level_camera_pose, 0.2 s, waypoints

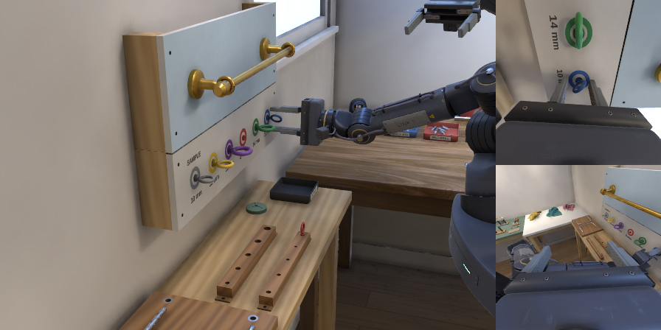R 405 180 1260, -60 35 -72, -76 2 64, 110. L 59 410 1378, -94 0 35, 4 -100 9, 40. Camera 638, -1 36 93, 100 3 0
R601545565440535428424502564110 L515602595406500535504400509040

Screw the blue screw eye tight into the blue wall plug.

L515602595407501536486408463040
